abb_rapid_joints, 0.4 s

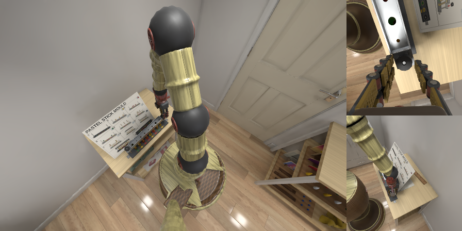R joints 26 20 10 129 0 21 -102, 402 -178 937, -1 0 -100, 97 -23 -1, 41. Torso joints 276. Base. Camera 21 139 1751, 33 -38 -86, -75 -67 0
MoveAbsJ [25.7,20.2,10.2,129.2,-0.1,20.6,-102.2], vmax, fine, tool0;
g_MoveTo 41.3;
Set_torso [275.7];
Set_base [0.0,0.0,0.0];

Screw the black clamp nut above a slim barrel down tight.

MoveAbsJ [25.5,20.1,10.7,128.4,0.0,21.0,-134.2], vmax, fine, tool0;
Set_base [0.0,0.1,0.0];
